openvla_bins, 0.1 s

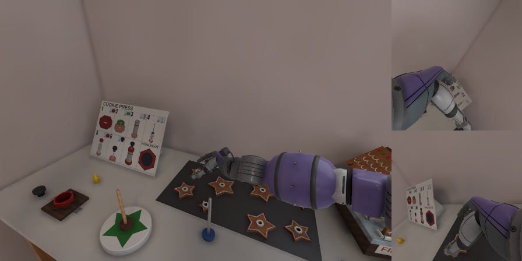R 6 132 647, -81 43 41, 22 -43 88, 54, tips 15 0 125, 15 94 126, 6 43 74, -10 40 66. L -314 -154 213, 64 8 76, 72 30 -63, 96, tips 15 12 123, 21 -106 124, 4 -106 125, -13 -107 122. Base. Camera 548, 0 -90 -44

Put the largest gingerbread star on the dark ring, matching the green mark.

129 128 129 129 127 128 144 128 128 128 128 128 128 128 128 128 128 128 128 128 128 128 128 128 128 255 128 128 128 128 128 128 128 128 128 128 128 128 128 128 128
